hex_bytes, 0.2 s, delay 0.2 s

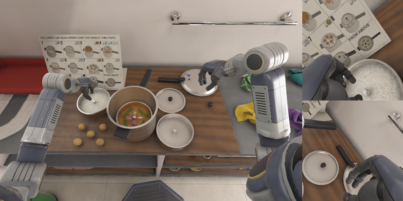R 218 439 388, 0 100 0, -40 0 92, 15, tips 15 31 125, 24 62 125, 6 62 126, -10 41 66, -21 39 60. L -304 587 451, 0 100 -2, -1 -2 -100, 13, tips 15 -27 124, 15 -67 126, 6 -43 74, -10 -40 66, -21 -39 59. Base. Head -9 54. Camera 693, 0 82 58, 100 0 0

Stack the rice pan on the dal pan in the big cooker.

800800800800800800D6E8008008008008008008008008008008008008008008007FC7ED8FC800800800DC8800800800800800800800800800800800800800800800800800800800800
